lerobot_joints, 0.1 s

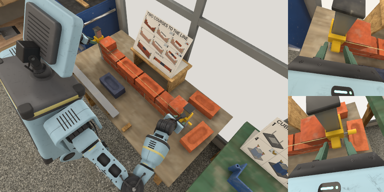R joints 17 66 -4 112 -132 54 27, 510 -470 229, 71 0 -71, 0 -100 0, 50. L joints 17 54 6 112 -134 63 16, 509 469 229, 71 -1 -71, 0 -100 1, 50. Torso joints 475. Base. Camera 75 -637 1191, 35 39 -85, 74 -67 0
{"right_j1.pos": 16.9, "right_j2.pos": 66.1, "right_j3.pos": -3.5, "right_j4.pos": 111.6, "right_j5.pos": -131.9, "right_j6.pos": 53.7, "right_j7.pos": 26.5, "right_grip.pos": 45, "left_j1.pos": 17.1, "left_j2.pos": 53.6, "left_j3.pos": 5.9, "left_j4.pos": 111.8, "left_j5.pos": -134.2, "left_j6.pos": 63.4, "left_j7.pos": 15.9, "left_grip.pos": 45, "t1.pos": 475.3, "forward.pos": 0.0, "left.pos": 0.0, "turn_left.pos": 0.0}

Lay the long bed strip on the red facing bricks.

{"right_j1.pos": 7.8, "right_j2.pos": 70.3, "right_j3.pos": 4.5, "right_j4.pos": 116.4, "right_j5.pos": -130.0, "right_j6.pos": 53.1, "right_j7.pos": 29.6, "right_grip.pos": 45, "left_j1.pos": 10.8, "left_j2.pos": 55.8, "left_j3.pos": 12.4, "left_j4.pos": 117.1, "left_j5.pos": -130.7, "left_j6.pos": 64.7, "left_j7.pos": 15.9, "left_grip.pos": 45, "t1.pos": 475.8, "forward.pos": -0.1, "left.pos": -0.1, "turn_left.pos": 0.0}
